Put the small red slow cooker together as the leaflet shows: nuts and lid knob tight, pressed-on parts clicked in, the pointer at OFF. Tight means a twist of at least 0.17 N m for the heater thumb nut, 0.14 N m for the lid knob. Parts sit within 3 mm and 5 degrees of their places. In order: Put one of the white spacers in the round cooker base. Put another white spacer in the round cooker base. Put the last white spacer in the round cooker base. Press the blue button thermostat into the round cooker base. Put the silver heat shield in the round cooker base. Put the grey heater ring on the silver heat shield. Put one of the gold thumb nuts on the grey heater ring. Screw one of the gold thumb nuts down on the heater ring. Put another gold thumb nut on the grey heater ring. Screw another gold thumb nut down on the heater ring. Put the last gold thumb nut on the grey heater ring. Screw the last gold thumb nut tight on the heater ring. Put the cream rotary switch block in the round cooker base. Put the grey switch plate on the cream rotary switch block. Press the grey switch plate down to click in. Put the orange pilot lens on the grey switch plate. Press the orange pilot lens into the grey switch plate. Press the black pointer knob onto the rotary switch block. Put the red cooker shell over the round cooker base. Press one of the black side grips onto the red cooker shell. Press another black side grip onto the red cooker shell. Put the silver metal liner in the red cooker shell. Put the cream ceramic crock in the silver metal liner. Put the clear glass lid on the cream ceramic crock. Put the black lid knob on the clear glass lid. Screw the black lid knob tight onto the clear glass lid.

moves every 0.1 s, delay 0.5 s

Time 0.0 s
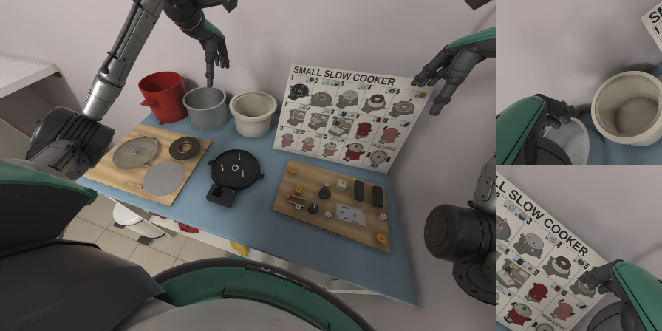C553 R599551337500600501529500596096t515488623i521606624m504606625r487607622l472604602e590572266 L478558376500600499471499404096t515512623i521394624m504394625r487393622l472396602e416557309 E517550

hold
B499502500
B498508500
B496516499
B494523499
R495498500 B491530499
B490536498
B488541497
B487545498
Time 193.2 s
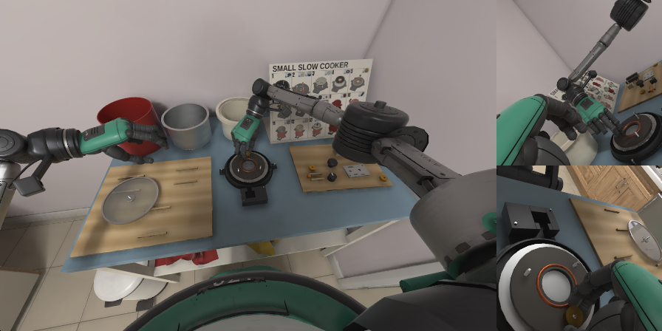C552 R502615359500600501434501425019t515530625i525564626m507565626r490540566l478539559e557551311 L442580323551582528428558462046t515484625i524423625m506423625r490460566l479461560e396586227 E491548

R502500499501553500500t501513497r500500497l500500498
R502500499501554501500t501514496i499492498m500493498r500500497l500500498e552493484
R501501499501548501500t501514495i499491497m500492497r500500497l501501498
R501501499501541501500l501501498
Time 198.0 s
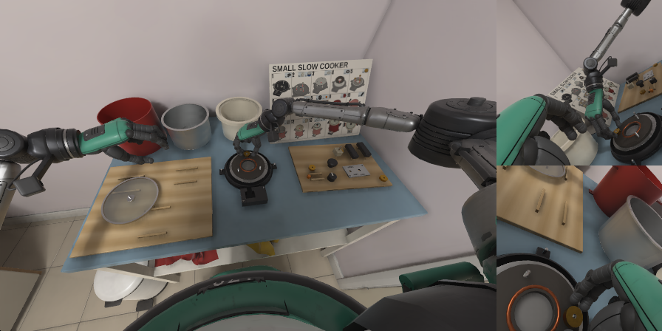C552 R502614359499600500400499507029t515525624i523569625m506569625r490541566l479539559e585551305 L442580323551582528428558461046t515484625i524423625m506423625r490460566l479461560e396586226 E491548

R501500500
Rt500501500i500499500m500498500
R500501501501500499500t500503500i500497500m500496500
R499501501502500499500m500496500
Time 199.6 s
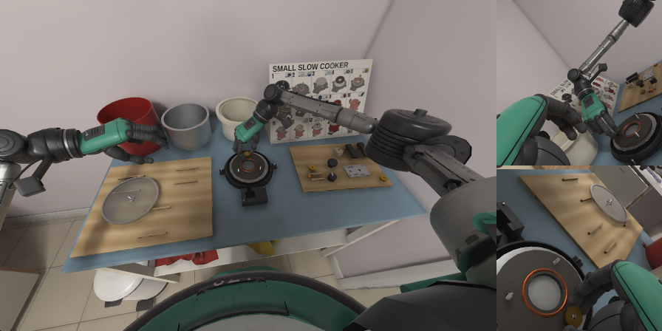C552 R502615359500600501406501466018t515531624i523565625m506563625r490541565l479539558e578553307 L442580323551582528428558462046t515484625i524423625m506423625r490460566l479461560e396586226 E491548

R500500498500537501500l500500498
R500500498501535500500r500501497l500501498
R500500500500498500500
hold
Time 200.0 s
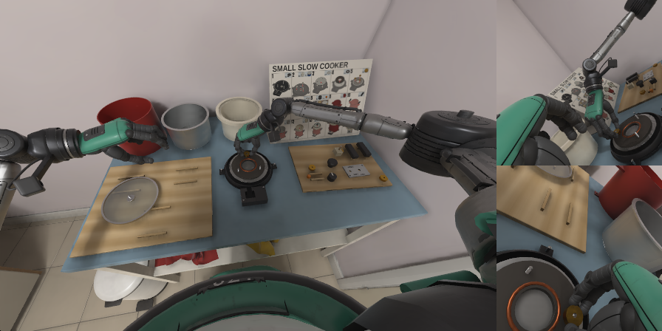C552 R502615359501600501405501531017t515532623i523565625m506563625r490540561l479540555e590548303 L442580323551582528428558462046t515484625i524423625m506423625r490460566l479461560e396586227 E491548

Rr500501499l500501499
hold
hold
R500499499500502500500t500510497i499494498m500495498r499501499l500501499
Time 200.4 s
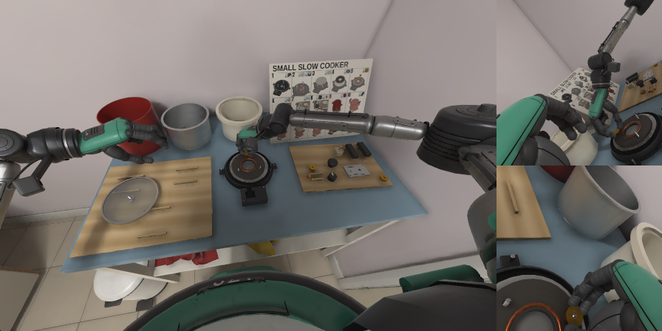C552 R502615358500600501429500570017t514532623i523564625m506564625r490541558l479540552e592547302 L442580323551582528428558462046t515484625i524423625m506423625r490460566l479461560e396586226 E491548

R499499498500507500500t499507498i500496498m500496498
R499500498500520500500t499508498e499510498
R499500498500534500500t500509498i499495499m500495498
R499499498500544500500t502512497i499494499m500493498r500501500
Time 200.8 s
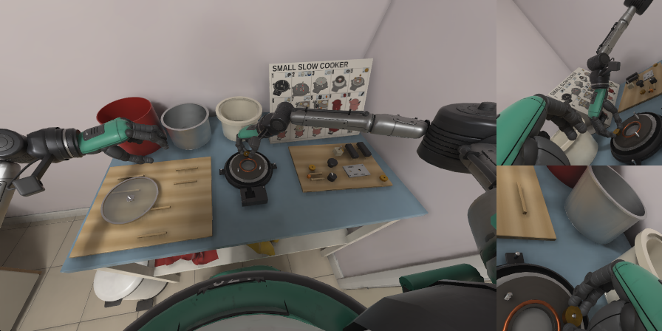C552 R502615359500600500420500560017t516531624i523565625m506562625r490542557l478541551e592547303 L442580323551582528428558462046t515484625i524423625m506423625r490460566l479461560e396586226 E491548

R499500499500552500500t504511497m500492497
R499500499501558500500m499491496e466515512
R499500499501560499500
R499500499500561499500
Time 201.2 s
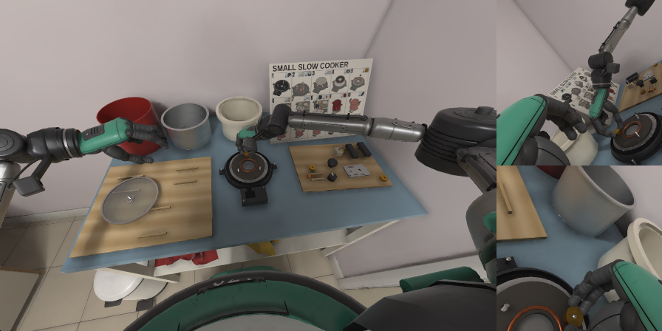C552 R502615358500600500440500580017t513531624i524564624m506564625r490543556l478542551e591550302 L442580323551582528428558461046t515484625i524423625m506423625r490460566l479461560e396586226 E491548

R499499499500561499500e444514508
R499499499500561499500t505512496m500492497
R498499499500561499500e443503502
R498500499500553499500t508512497i498494498m500495499e451490504
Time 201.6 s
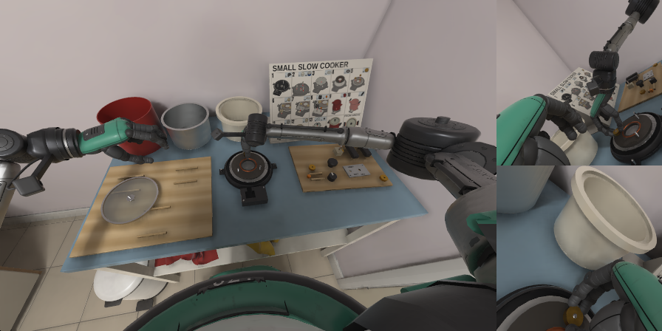C552 R502615358499600500517500599017t514532624i524564625m506563625r490543556l478542551e579556306 L442580323551582528428558461046t515484625i524423625m506423625r490460566l479461560e396586226 E491548

R498499500500531499500
Rt509510497i498491497m500497499
hold
hold
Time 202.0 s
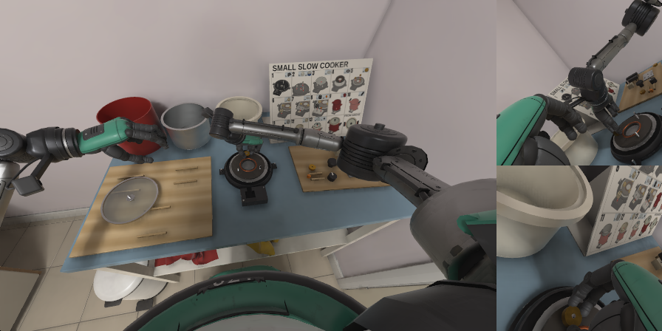C552 R501615358499600501588501548015t511532623i524565625m506561624r490543556l478542550e556561308 L442580323551582528428558462046t515484625i524423625m506423625r490460566l479461560e396586227 E491548

R499499502t504507498i499494498m500497499e498495502
R498498502500499500500t501502500i500499500m500499500e498492503
R498498502500498500500t499500500i500501500m500501500e499493502
R498499502500494500500t500499500i500501500m500501500e504493502
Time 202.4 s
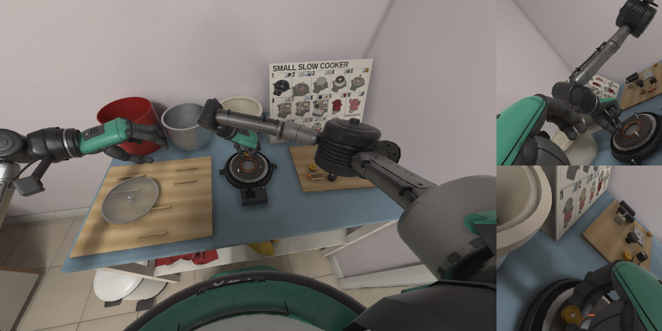C552 R501615358499600501597500523015t514533623i524565625m506561625r490543556l478542550e549559309 L442580323551582528428558462046t515484625i524423625m506423625r490460566l479461560e396586227 E491548

R499499501500475500500t500498500i500502500m500502500
R500499500500456500500t500497500i500502500
R501499500501447500500t500497500i500502500m500502499e546487502
R501500499500446500500i500501500
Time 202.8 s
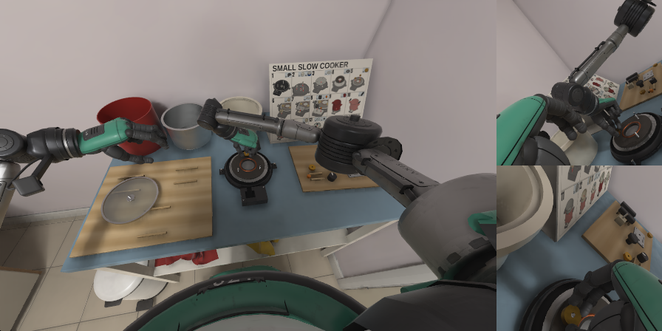C552 R501615358500600501597500525018t513532623i524567625m505563625r490543556l478542550e549557309 L442580323551582528428558462046t515484625i524423625m506423625r490460566l479461560e396586227 E491548

R501500499499446500500i500499500
R502500499500446500500
R502500500500445501500m500499500
R501500500499446501500
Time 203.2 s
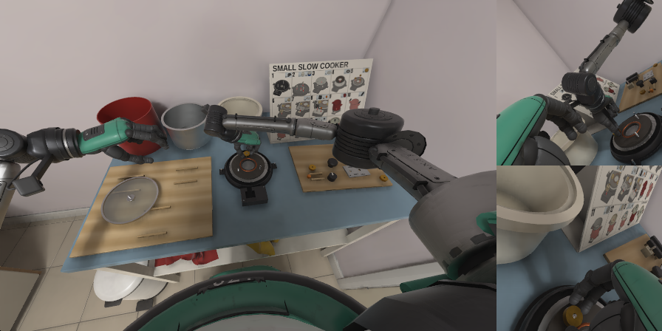C552 R501615358500600501570499572023t513529623i524569625m505566625r490543556l478542550e562553311 L442580323551581528428558462046t515484625i524423625m506423625r490460566l479461560e396586226 E491548

R501500500499450501500e529487490
R501500500500453501500
R501500501500457501500
R501499501499462501500
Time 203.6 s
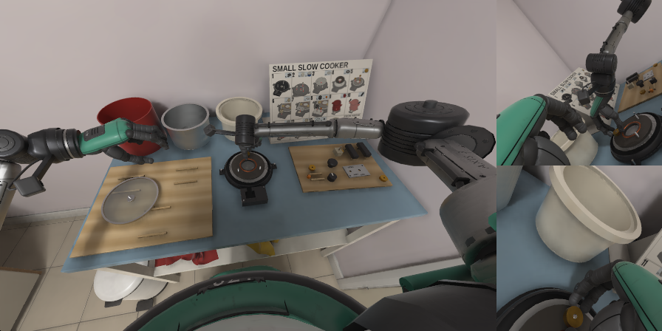C552 R501615358500600500496500600024t513528623i524568625m505566625r490543556l478542550e582548307 L442580323551581528428558462046t515484625i524423625m506423625r490460566l479461560e396586226 E491548

R501499501499466501500
R501499501500466501500
R500499501500465501500m501498500
R499499501500464500500e486522503
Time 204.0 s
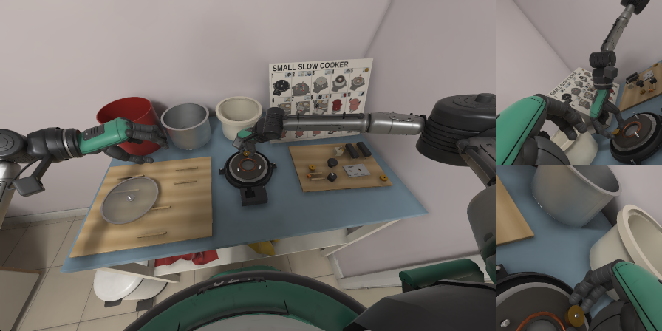C552 R502615358501600500431500573024t513528623i524568625m505567625r490543556l478542550e591543304 L442580323551582528428558461046t515484625i524423625m506423625r490460566l479461560e396586226 E491548

R499500501500460500500
R500501500499452500500
R500499500499457501500
R499499500500477501500m499500500
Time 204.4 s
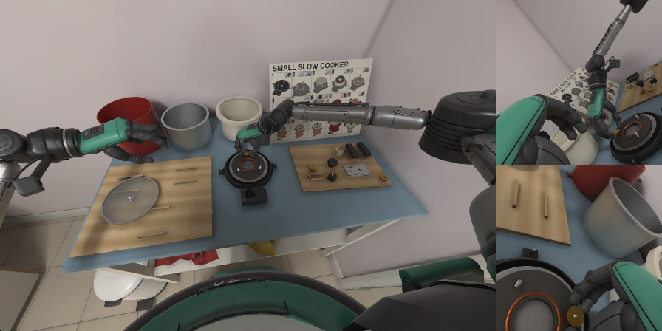C552 R502615359500600500404500530024t513528623i524568625m505566625r490543556l478542550e589544305 L442580323551582528428558462046t515484625i524423625m506423625r490460566l479461560e396586226 E491548

hold
hold
R501500499500500500500
Rt501499500m500503500r500499502l500499501
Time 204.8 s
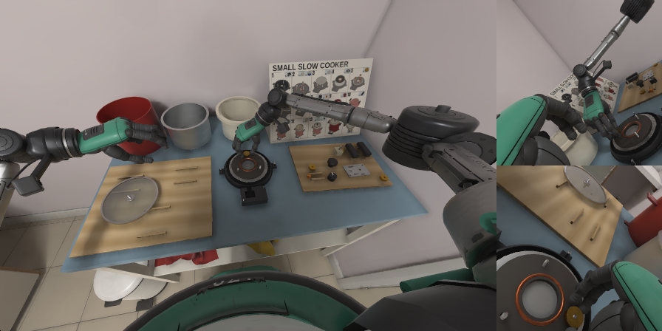C552 R502614358500600500405499468024t513528623i524568625m506565625r490543556l478542550e576551308 L442580323551582528428558461046t515484625i524423625m506423625r490460566l479461560e396586226 E491548

R500500500t501498501m501503500r500498505l501497503
Rt502502501i500495500m501496500r500497510l501497509
R501502500m501496500
R501503500t501504500i500495500m500495500
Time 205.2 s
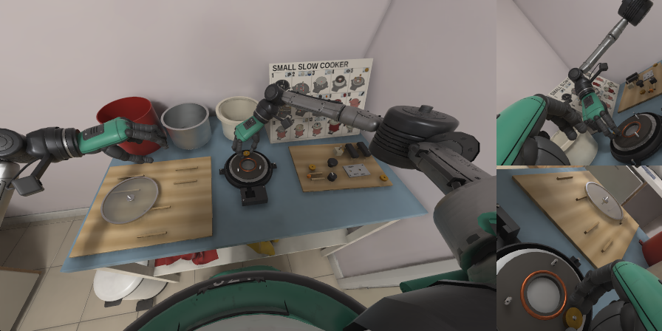C552 R501614359499600500407499463024t513528623i524568625m505565625r490543556l478542550e575552309 L442580323551582528428558462046t515484625i524423625m506423625r490460566l479461560e396586227 E491548

R501502500t501500500i500495500m500501500
Rt500504499i499498499m500498499
R501501500500500499500t501516495i499493497m500493497r500501498l500501498
Rt502526491i498489496m500488495r500500497l501500497
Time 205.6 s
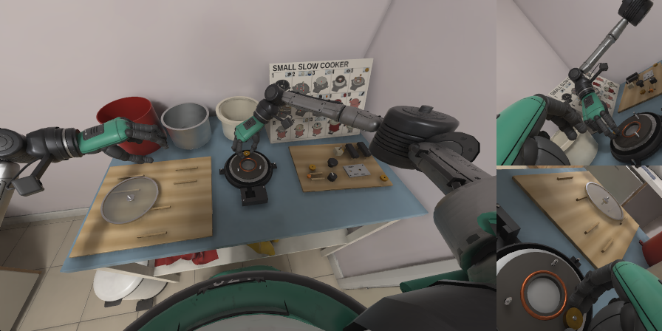C552 R502615359499600500407499463021t515528624i524564625m506564625r490540565l479539558e575552308 L442580323551582528428558462046t515484625i524423625m506423625r490460566l479461560e396586226 E491548

Rt502522493i498490497m500489496l501501497
Rt502519494m499490496r500500497l501501497
Rt503518494r500500497
Rr500500497l500500498
Ri499491497r500500497l500500498
